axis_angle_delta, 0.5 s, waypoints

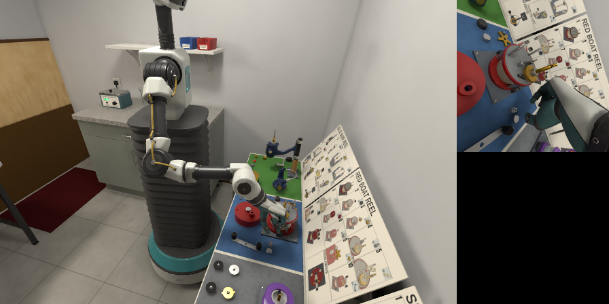R 466 -479 85, 10 -32 -94, 95 30 0, 12, tips 15 27 124, 15 66 126, 7 44 74, -10 40 66, -22 39 60. Base. Camera 334 -1015 712, -6 86 -51, 100 8 2

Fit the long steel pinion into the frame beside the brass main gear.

position: -0.2 -0.4 -3.8; rotation: -0.53 -0.26 0.81 14.3; gripper: 1.2; thumb: 0.0 0.0 0.0; index: 0.0 -0.1 0.0; middle: -0.1 0.0 0.0; ring: 0.0 0.0 0.0; little: 0.0 0.0 0.0
base: 0.0 0.0 0.0
